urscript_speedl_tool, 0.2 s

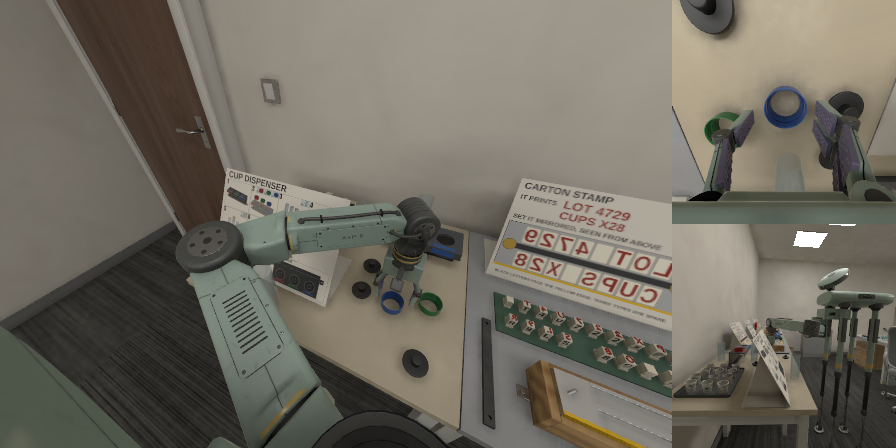R 156 513 341, 0 100 0, -90 0 44, 76. Base. Head 26 39. Camera 569, 0 63 78, 100 0 0

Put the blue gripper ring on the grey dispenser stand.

speedl(in_tool([0.016, 0.011, 0.071, 0.00, 0.00, 0.00]), a=5)
rq_move(94)
set_base([0.000, 0.000, 0.00])
set_head([0.00, 0.00])
